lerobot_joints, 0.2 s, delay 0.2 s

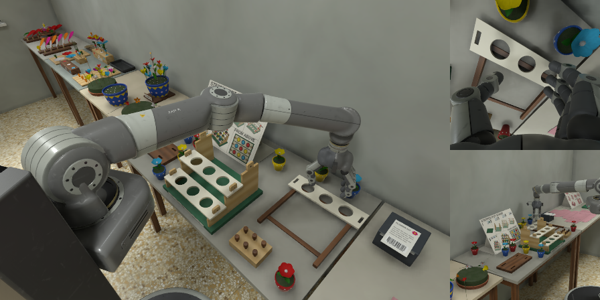R joints 21 97 -77 49 60 90 -5, 563 -524 106, 0 0 -100, -4 -100 0, 88, tips 0 -57 176, 30 55 178, 0 54 178, -30 54 178. Torso joints 929. Base. Camera -200 -419 856, 72 28 -63, 31 -95 -6
{"j1.pos": 21.4, "j2.pos": 97.2, "j3.pos": -77.4, "j4.pos": 49.3, "j5.pos": 60.4, "j6.pos": 90.3, "j7.pos": -5.3, "grip.pos": 58, "thumb_x.pos": 0.0, "thumb_y.pos": -56.7, "thumb_z.pos": 175.8, "index_x.pos": 30.3, "index_y.pos": 54.5, "index_z.pos": 178.0, "middle_x.pos": 0.0, "middle_y.pos": 54.5, "middle_z.pos": 177.8, "ring_x.pos": -30.3, "ring_y.pos": 54.4, "ring_z.pos": 177.8, "t1.pos": 928.5, "forward.pos": 0.0, "left.pos": 0.0, "turn_left.pos": 0.0}

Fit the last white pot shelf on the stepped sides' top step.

{"j1.pos": 21.3, "j2.pos": 99.2, "j3.pos": -81.0, "j4.pos": 49.0, "j5.pos": 63.9, "j6.pos": 92.0, "j7.pos": 19.1, "grip.pos": 58, "thumb_x.pos": 0.0, "thumb_y.pos": -56.8, "thumb_z.pos": 175.9, "index_x.pos": 30.3, "index_y.pos": 55.3, "index_z.pos": 178.0, "middle_x.pos": 0.0, "middle_y.pos": 55.2, "middle_z.pos": 177.8, "ring_x.pos": -30.3, "ring_y.pos": 55.2, "ring_z.pos": 177.8, "t1.pos": 927.8, "forward.pos": 0.0, "left.pos": 0.0, "turn_left.pos": 0.0}
